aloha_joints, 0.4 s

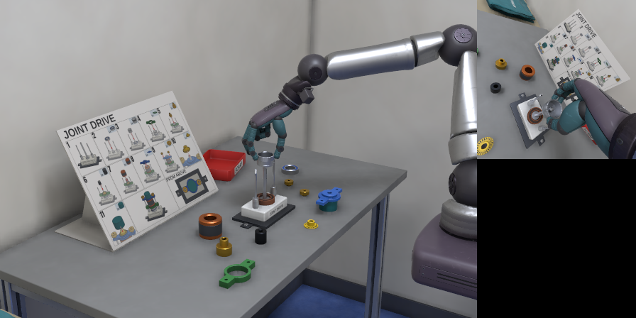R joints 58 42 85 98 -42 44 -1, 556 74 164, 0 0 -100, 82 57 0, 37, tips 15 20 124, 24 72 125, 6 72 125, -10 40 58, -21 40 53. Torso joints 601. Base. Camera -253 1469 749, 50 -79 -35, -84 -54 0
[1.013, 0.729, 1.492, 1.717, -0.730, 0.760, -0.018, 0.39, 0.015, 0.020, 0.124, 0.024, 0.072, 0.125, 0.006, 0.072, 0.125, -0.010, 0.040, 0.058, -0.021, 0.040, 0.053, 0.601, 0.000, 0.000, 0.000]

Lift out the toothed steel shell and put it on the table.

[0.864, 0.673, 1.472, 1.613, -0.711, 0.829, 0.060, 0.23, 0.016, 0.030, 0.122, 0.023, 0.067, 0.124, 0.006, 0.065, 0.124, -0.010, 0.041, 0.057, -0.021, 0.041, 0.052, 0.601, 0.000, 0.000, 0.000]
